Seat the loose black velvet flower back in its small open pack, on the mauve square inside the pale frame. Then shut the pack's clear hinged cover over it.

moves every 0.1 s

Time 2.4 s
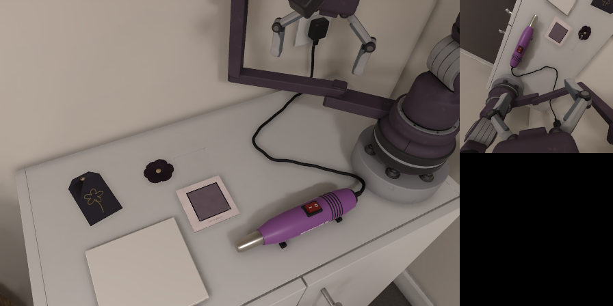C550 R529568347500600500405500533092e575529358

hold
R494507501500504502500
R484517503501511504493
R469531505501521508500
R456544507500530512491
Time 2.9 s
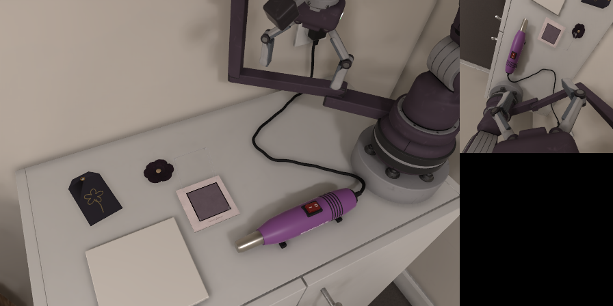C550 R523574348495600501411495545084e573530358

R447554508499535515500
R442559509497538517494
R440561510495539518500e461521495
R440562510494540518494
R440562509492539519500
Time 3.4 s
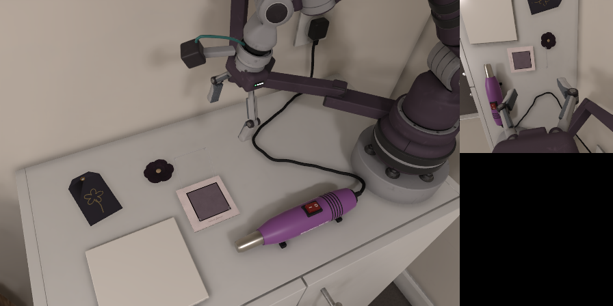C550 R500598351475597504448483584071e559537356

R439562509490539520493
R439562509488539520500
R440562510486539520496e462561498
R446556509486536518500
R455547507488530516500
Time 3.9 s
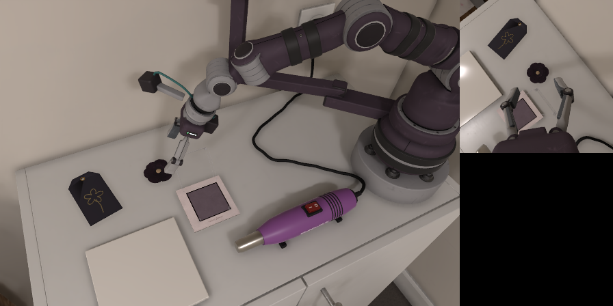C550 R477622354455589507501493600064e542558354

R469532505491521512500
R482518503
R492508502497506504500
hold
hold
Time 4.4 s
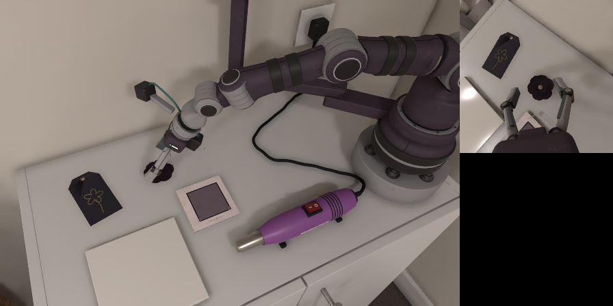C550 R471628354449585508516500599064e539570354

hold
R499507502
R499513504
R499517504
R500516502
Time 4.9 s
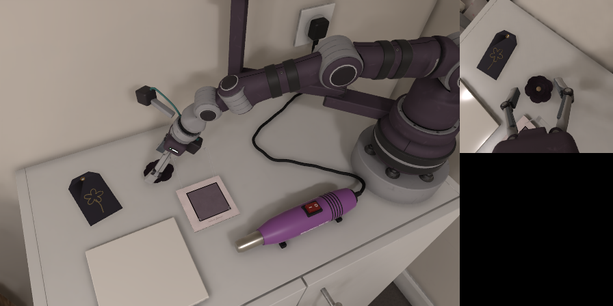C550 R470632355448585508516500599064e539573355

R500512501
R500508500
hold
hold
hold
R500500500500500500480
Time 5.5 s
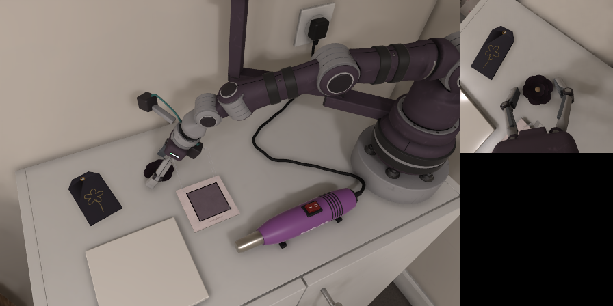C550 R470635355448585508516500599064e539577355

hold
hold
hold
hold
hold
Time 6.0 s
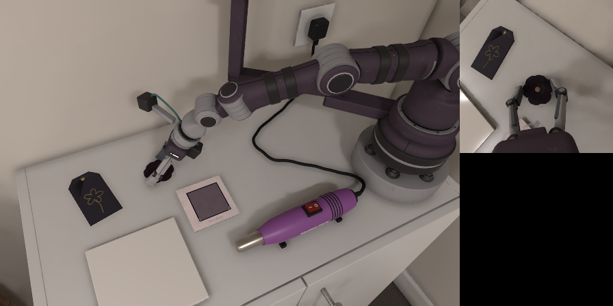C550 R470635355448585508516500599051e539577355

hold
hold
R500500500500500500490
hold
hold
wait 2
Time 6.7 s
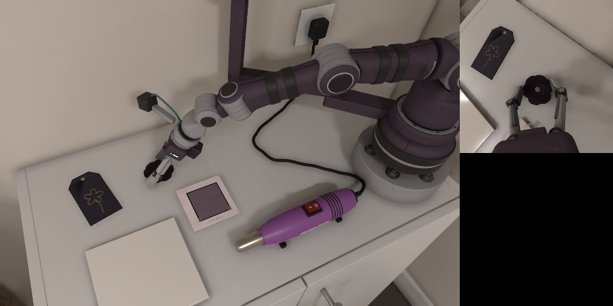C550 R470635355448585508516500599050e539577355

hold
R491491502499500507500
R483481502498501513500
R480468493497506516500
R486460480495511515500
R504463464493514511500
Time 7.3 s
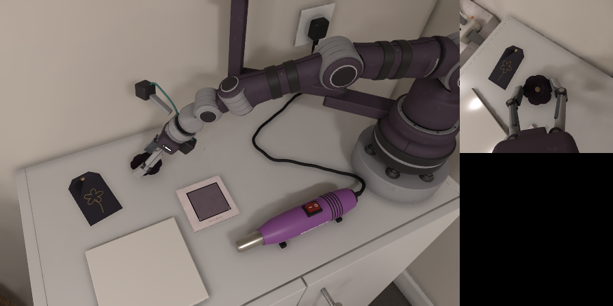C550 R465627354437577508520506598050e539572354

R525472455491516506500
R547481458492517501500
R562487467494520496500
R566502479498524491500
R563519488501527488500
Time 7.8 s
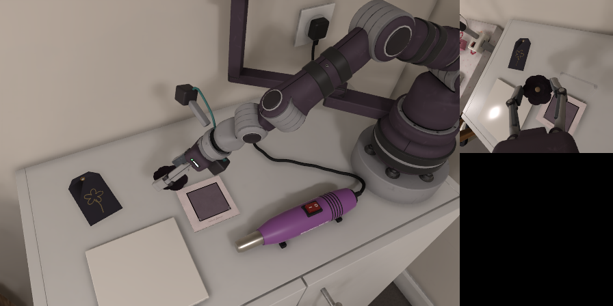C550 R482619339439577517544516588050e546555345

R546532494505528486500
R529536498508525485500
R515528500507518488500
R508516499504510493500
hold
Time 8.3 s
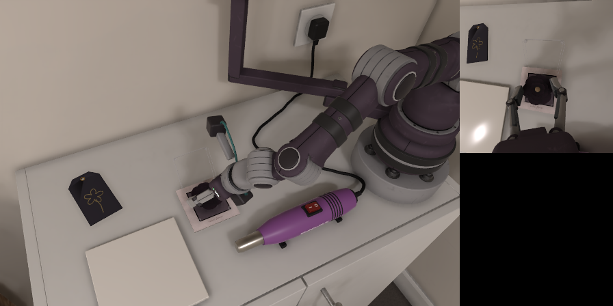C550 R494630338460583539570500572050e547565336

hold
R500501500
hold
hold
R500505502
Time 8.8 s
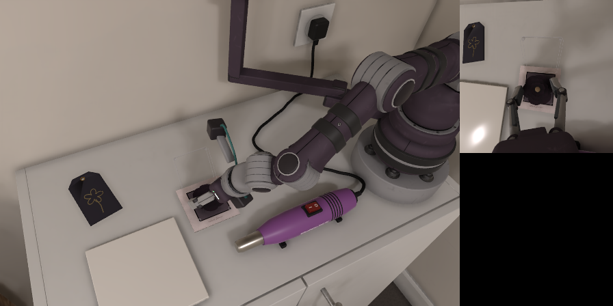C550 R495630338462583539570499571050e547566336

R500509503
R500511503
R500509502500500500513
R500506501
R500504500
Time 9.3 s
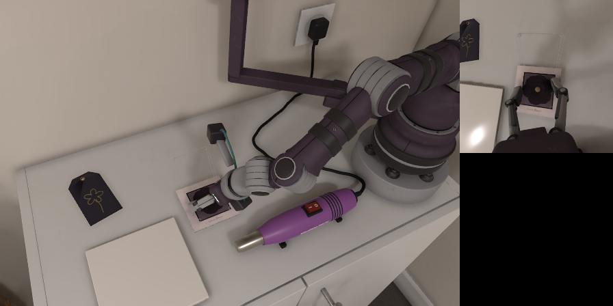C550 R495634339462583539570499571056e546568336

hold
hold
hold
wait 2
R500485500500493496500
R499470501500485492497
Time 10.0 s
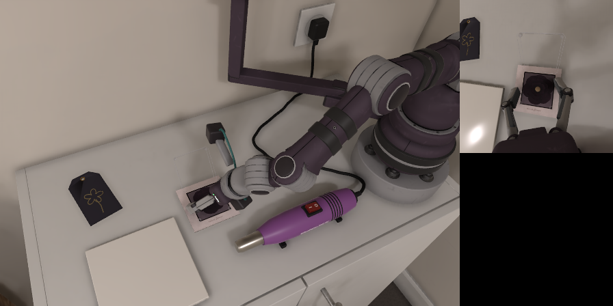C550 R495632339462584538568497573064e546568336

R498453503500474486500
R497445506500466483490
R494446512499461482500
R492453518499459483486
R488466525498459484500
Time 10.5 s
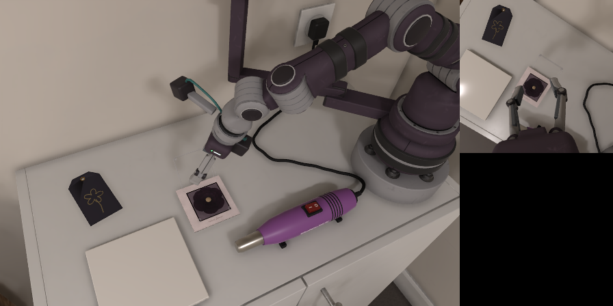C550 R492612343468592521525487596047e548551345

R485479530498458486484
R484497532497458488500
R486513530497458491497
R490527522496463493500
R494532514497470495500
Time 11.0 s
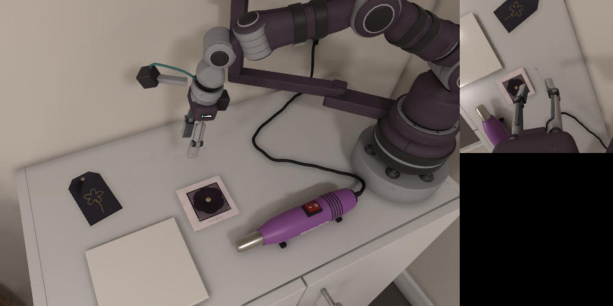C550 R487614354477597501468491594033e544554356

R497525507497480497500
hold
R499505501499496500500
hold
R500501500
hold
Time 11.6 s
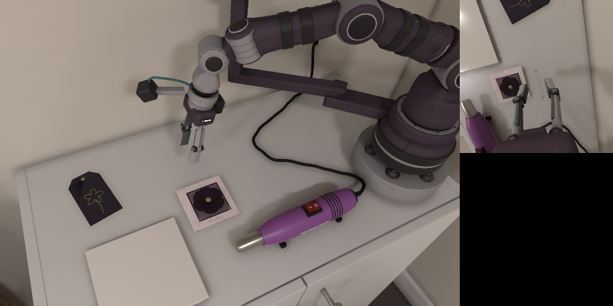C550 R486619355478598497456493590033e542558359

hold
R500511500
R500522500
R500528499
R500527499
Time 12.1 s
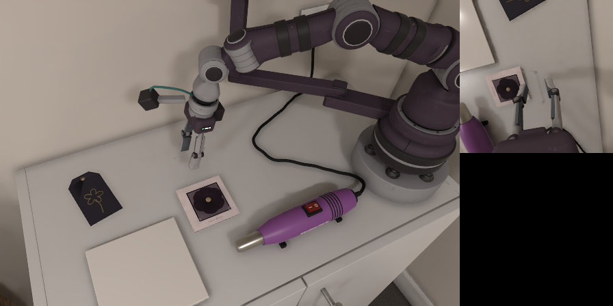C550 R486624355478598497456493590033e541561359

R500521498
R501515497501500500500
R501507497504500502500
R502502496508500504500
R502499496513500506500
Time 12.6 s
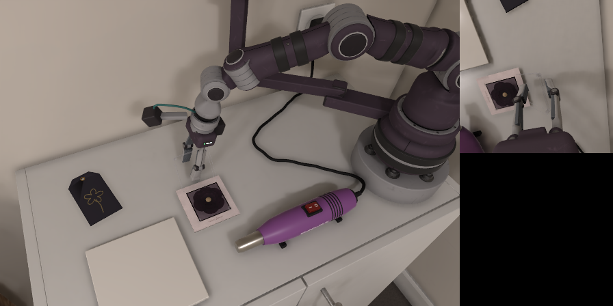C550 R486630354477597500456490589033e540563357

R503497495517500507500
R503497494520500509500
R503497493522500509500
R503497493522500510500
R503496493521500509492
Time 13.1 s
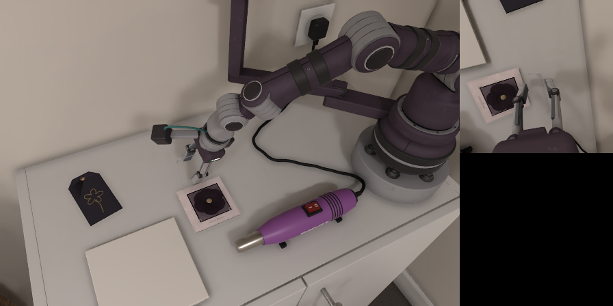C550 R487629351465590524459462583034e544560346

R503495493516500507500
R503494493511500505490
R503494494506500503500
R503495494504500502490
R503496494503500501500
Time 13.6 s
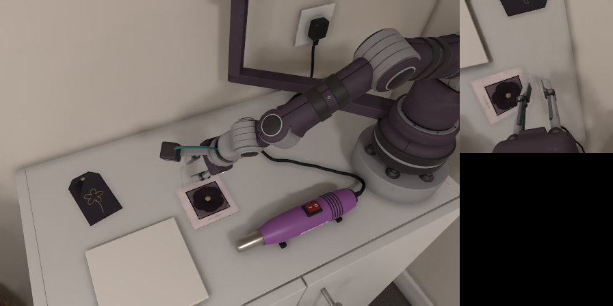C550 R489626349458583538463447576020e547561338

R504496493503500501494
R504497492503500501500
R504498491503500501493
R504499490503500501500
R504500490503500502500
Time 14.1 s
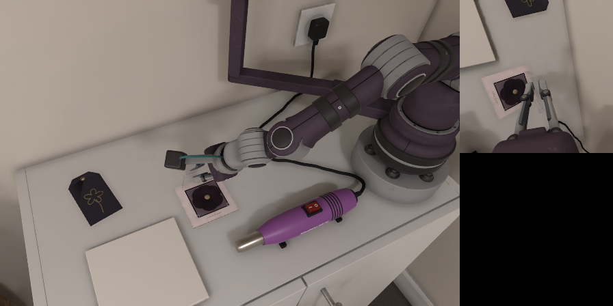C550 R490625345457580541464443574010e549561335

R503500493
hold
hold
hold
hold
R501501498505500502500
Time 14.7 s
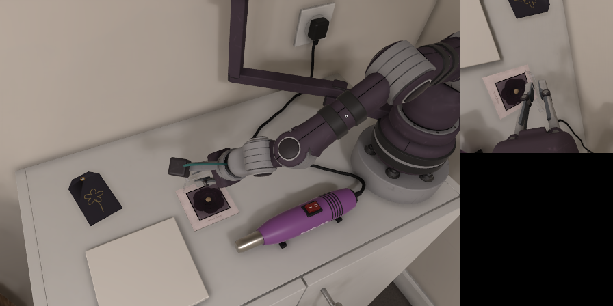C550 R491625344456579542465441573010e549562334

R501502497511499504500
R502503495517499507500
R503503493519500508512
R504498490515500507500
R506492488508500504500
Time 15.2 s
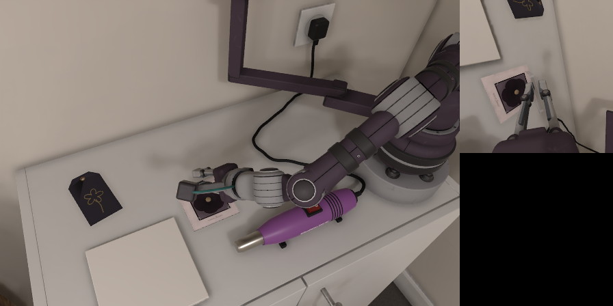C550 R492626342449566556470426560010e553570327

R507491485498500500500
R508493482490500496500
R508499482484500492500
R508504483480500491500
R507508485477500490500
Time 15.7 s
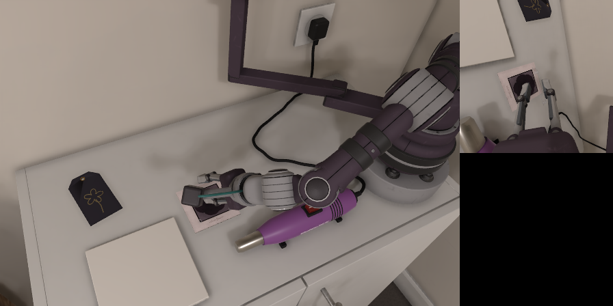C550 R495624335453574548466435568022e554565328

R506511486476500489500
R504513488475500489500
R503514491476500489500
R502513494476500489500
R502512497476500489500
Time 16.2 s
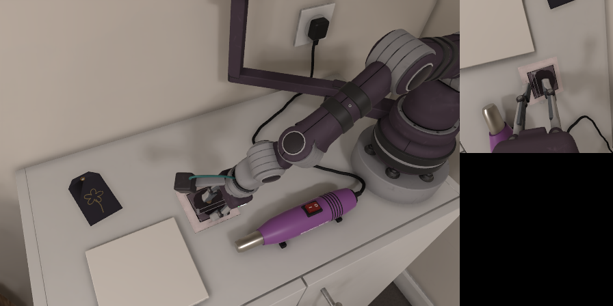C550 R497629331467592521458466584022e548559337

R500510499475500490500
R499508501476500490500
R499505501483500493500
hold
hold
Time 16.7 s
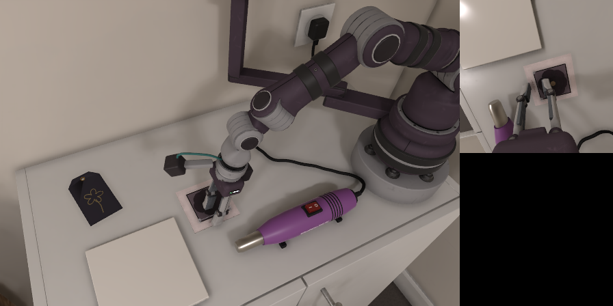C550 R497632331479598495456495590023e544559347

hold
hold
R501488501500499500505
R504473501500499500540
R509453503500500500540
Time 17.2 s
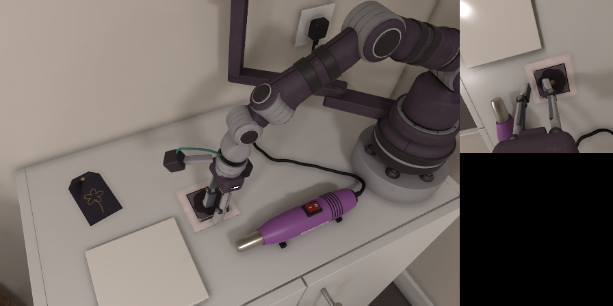C550 R498629331480598494455496589026e544556348

R515441505500500500540
R519442506500500500540
R519452506500500500540
R514470504500500499540
R508484502501500499534
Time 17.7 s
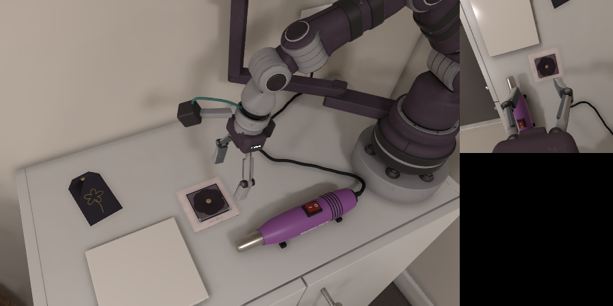C550 R504609333479598493455497589067e554542352

R503494501
hold
hold
hold
hold
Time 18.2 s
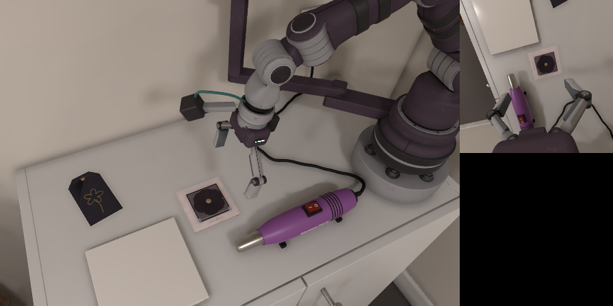C550 R504608334480598494455496589092e554541352

hold
hold
hold
hold
hold
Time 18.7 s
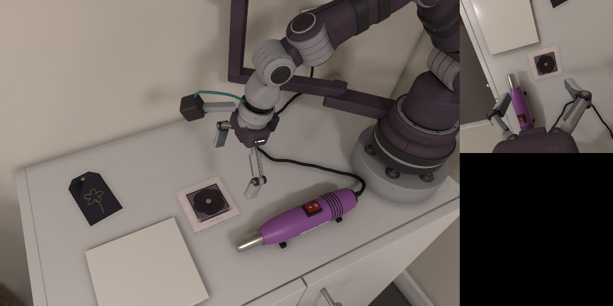C550 R504608334480598494455496589092e554541352

done
